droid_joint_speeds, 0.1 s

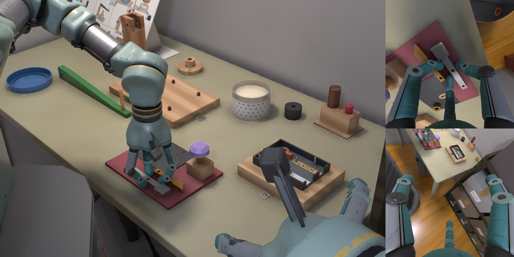R joints 61 46 -31 126 -113 98 -118, 429 -106 1062, 19 74 -65, 95 -30 -6, 142, tips 0 -82 147, 71 41 147, -71 41 147. L joints 63 87 -93 124 -129 79 -126, 285 430 760, -4 -3 -100, -81 -59 4, 29, tips 0 22 146, 20 -11 146, -20 -11 147. Torso joints 315. Base. Camera 285 -449 1448, 9 83 -55, 99 -13 -4

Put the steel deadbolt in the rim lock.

[0.00, 0.00, 0.00, 0.00, 0.00, 0.00, 0.00, 0.00, 0.000, 0.000, 0.000, 0.000, 0.000, 0.000, 0.000, 0.000, 0.000, 0.00, 0.00, 0.00, 0.00, 0.00, 0.00, 0.00, 0.95, 0.000, -0.043, -0.010, 0.000, 0.000, 0.000, 0.040, 0.020, -0.005, 0.000, 0.000, 0.000, 0.00]
